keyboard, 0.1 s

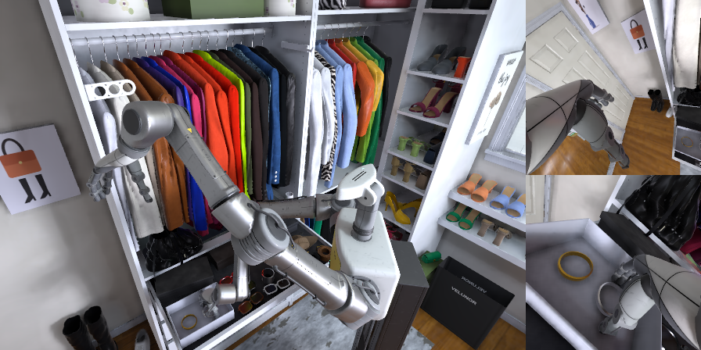R -243 1215 815, -1 100 0, -71 -1 71, 84, tips 10 1 134, 25 101 135, 6 101 135, -11 102 131. L -339 414 594, 0 100 0, 99 0 -16, 104, tips 9 10 133, 25 -112 135, 6 -113 135, -11 -113 131. Camera 1234, 0 52 86, 100 0 0

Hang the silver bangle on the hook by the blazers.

R> x5 thumb 0 3 0 index 0 -4 0 middle 0 -3 0 ring 0 -3 0
